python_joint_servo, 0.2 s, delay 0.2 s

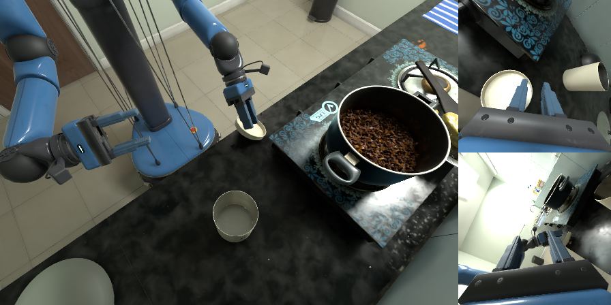R joints 21 11 84 92 -93 146, 545 -155 1126, 31 95 3, 60 -17 -78, 52. L joints -10 1 93 0 -48 -139, 597 125 951, 71 -12 -69, 31 -83 47, 30. Torso joints 818. Camera 863 -165 1510, -36 28 -89, 62 78 -1
right.servo_j([0.365, 0.189, 1.461, 1.601, -1.621, 2.552])
right.gripper.move(0.052)
left.servo_j([-0.176, 0.022, 1.620, -0.007, -0.837, -2.428])
left.gripper.move(0.030)
torso.move(0.818)

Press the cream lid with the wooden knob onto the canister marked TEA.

right.servo_j([0.365, 0.190, 1.459, 1.601, -1.622, 2.552])
left.servo_j([-0.211, 0.032, 1.535, -0.045, -0.763, -2.376])
